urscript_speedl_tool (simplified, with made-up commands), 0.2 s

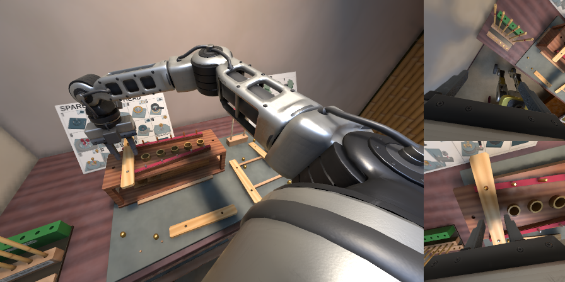R -282 332 331, 0 100 0, 91 0 42, 42. L -440 67 -63, 0 100 0, 70 0 72, 110. Base. Head -46 40. Camera 521, 0 64 76, 100 0 0

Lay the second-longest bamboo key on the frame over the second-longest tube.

right: speedl(in_tool([-0.111, 0.075, -0.091, 0.07, 0.01, -0.55]), a=5)
right: rq_move(158)
left: speedl(in_tool([0.000, 0.000, 0.000, 0.00, 0.00, 0.00]), a=5)
left: rq_move(0)
set_base([0.000, 0.000, 0.00])
set_head([0.00, 0.00])
